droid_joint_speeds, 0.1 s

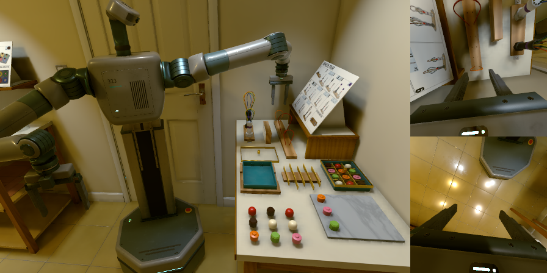R joints 61 50 -68 128 -106 100 -107, 465 -236 78, 0 0 -100, 0 100 0, 128. L joints 138 71 67 80 -109 -71 13, -121 838 153, 2 -1 -100, -28 -96 0, 62. Torso joints 730. Base. Camera 1152 160 635, -88 14 -45, 18 98 -6

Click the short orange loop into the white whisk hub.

[0.00, 0.00, 0.00, 0.00, 0.00, 0.00, -0.01, 0.00, -0.03, 0.15, 0.33, -0.09, -0.06, 0.30, 0.05, 0.51, 0.000, 0.000, 0.000, 0.00]
